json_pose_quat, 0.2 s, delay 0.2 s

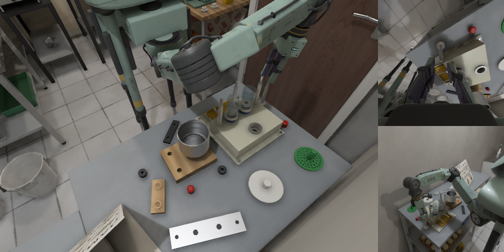R 504 259 155, -9 -18 -98, 90 -44 0, 28. Base. Camera 868 -249 609, -56 27 -78, 50 86 -6
{"arm": {"position": [0.504, 0.259, 0.155], "rotation": [0.056, 0.845, 0.525, -0.086], "gripper": 0.028}, "base": [0.000, 0.000, 0.000]}

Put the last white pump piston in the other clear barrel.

{"arm": {"position": [0.504, 0.260, 0.142], "rotation": [0.055, 0.845, 0.525, -0.085]}}
